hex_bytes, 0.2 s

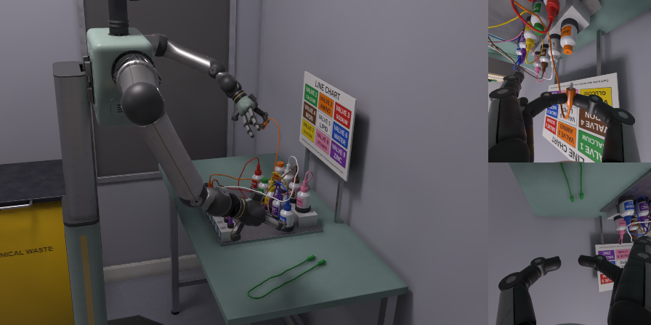R 122 765 1397, 75 47 47, -53 1 85, 24, tips 0 -22 129, 23 99 132, 0 20 131, -23 102 129. L 105 710 2084, 65 62 -44, 55 1 83, 6, tips 0 14 129, 23 -77 146, 0 -10 131, -23 -77 146. Base. Camera 993, 1 39 92, 100 -3 0

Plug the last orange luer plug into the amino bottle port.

800800800800800800CFA8008008008008008008008008008008008007C97C1A7279176C7A6FFF800800800800800800800800800800800800800800800
